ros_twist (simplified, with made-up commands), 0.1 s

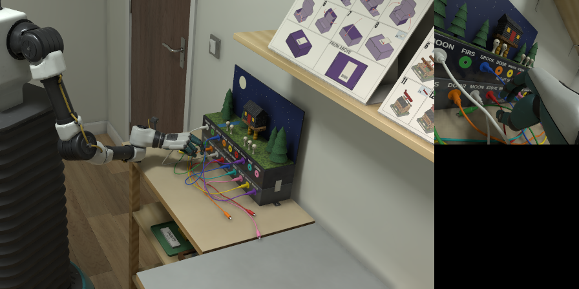R 431 -514 68, 46 -56 -69, 11 -74 67, 22, tips 15 28 124, 23 65 125, 6 66 125, -10 40 66, -21 39 60. Base. Camera -1148 -1362 1067, 79 39 -47, 48 -88 8

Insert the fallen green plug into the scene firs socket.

twist: {linear: {x: -0.010, y: -0.020, z: -0.004}, angular: {x: 0.00, y: 0.00, z: 0.00}}
gripper: {position: 0.022}
thumb: {thumb_x: 0.000, thumb_y: 0.000, thumb_z: 0.000}
index: {index_x: 0.000, index_y: 0.000, index_z: 0.000}
middle: {middle_x: 0.000, middle_y: 0.000, middle_z: 0.000}
ring: {ring_x: 0.000, ring_y: 0.000, ring_z: 0.000}
little: {little_x: 0.000, little_y: 0.000, little_z: 0.000}
cmd_vel: {linear: {x: 0.000, y: 0.000}, angular: {z: 0.00}}
